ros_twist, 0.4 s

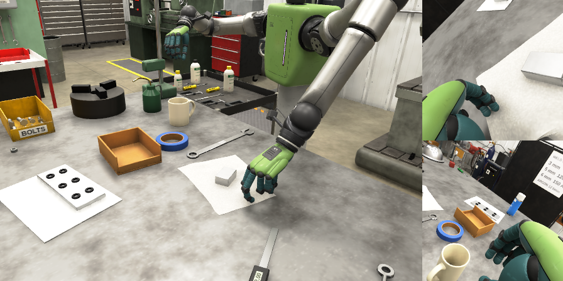R 476 -120 1136, 8 37 -93, 70 64 32, 25, tips 15 27 124, 21 66 125, 4 67 126, -13 67 121, -28 70 110. L 447 550 915, 1 -1 -100, -99 -17 -1, 49, tips 14 -14 124, 24 -78 126, 6 -78 125, -10 -40 66, -21 -39 59. Camera 799 1168 1398, -30 -85 -43, -94 33 1

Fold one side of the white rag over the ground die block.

right_twist: {linear: {x: 0.000, y: 0.000, z: 0.000}, angular: {x: 0.00, y: 0.00, z: 0.00}}
right_gripper: {position: 0.025}
right_thumb: {thumb_x: 0.000, thumb_y: 0.000, thumb_z: 0.000}
right_index: {index_x: 0.000, index_y: 0.000, index_z: 0.000}
right_middle: {middle_x: 0.000, middle_y: 0.000, middle_z: 0.000}
right_ring: {ring_x: 0.000, ring_y: 0.000, ring_z: 0.000}
right_little: {little_x: 0.000, little_y: 0.000, little_z: 0.000}
left_twist: {linear: {x: 0.006, y: 0.000, z: -0.001}, angular: {x: 0.00, y: 0.00, z: 0.00}}
left_gripper: {position: 0.040}
left_thumb: {thumb_x: 0.000, thumb_y: 0.005, thumb_z: 0.000}
left_index: {index_x: 0.000, index_y: 0.018, index_z: 0.000}
left_middle: {middle_x: 0.000, middle_y: 0.018, middle_z: 0.000}
left_ring: {ring_x: 0.000, ring_y: 0.000, ring_z: 0.000}
left_little: {little_x: 0.000, little_y: 0.000, little_z: 0.000}
